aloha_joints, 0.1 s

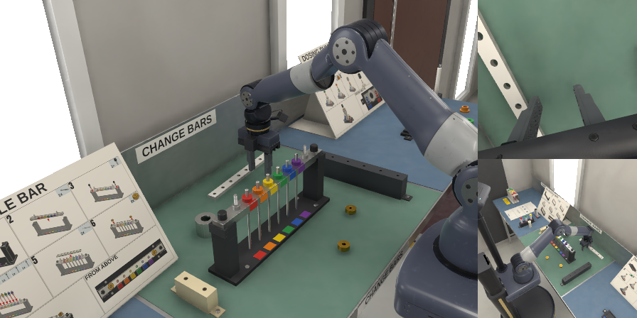R joints 6 60 55 0 64 -96, 652 -60 48, 1 -1 -100, -100 0 -1, 46. Torso joints 530. Base. Camera -71 863 712, 58 -67 -47, -77 -63 -6
[0.100, 1.050, 0.961, -0.007, 1.123, -1.669, 0.42, 0.530, 0.000, 0.000, 0.000]

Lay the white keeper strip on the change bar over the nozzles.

[0.100, 1.167, 0.729, -0.007, 1.239, -1.705, 0.42, 0.530, 0.000, 0.000, 0.000]
